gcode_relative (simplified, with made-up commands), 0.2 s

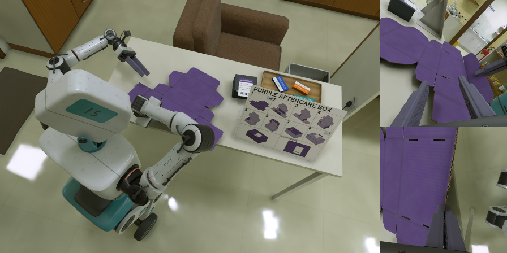R 358 -41 97, 32 4 -95, -95 -5 -32, 3. L 523 176 107, -12 -94 -31, -67 -16 73, 60. Base. Camera -35 -457 1165, 38 22 -90, 59 -81 5

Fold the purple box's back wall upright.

T1 G91 G1 X-5.7 Y-8.2 Z38.7 A3.5 B4.6 C4.1 S0.0
T2 G91 G1 X-0.3 Y-0.6 Z1.1 A-0.4 B7.9 C1.4 S60.0
